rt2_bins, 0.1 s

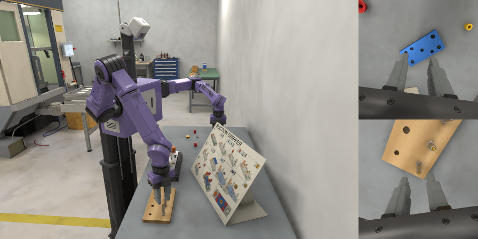R 451 -326 102, 0 0 -100, 44 90 0, 29. L 424 318 121, -1 0 -100, 91 41 -1, 34. Base. Camera 887 -926 689, -48 81 -34, 86 50 -2

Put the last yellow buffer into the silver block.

0 128 128 128 128 128 128 175 139 142 127 128 128 128 162 128 128 128
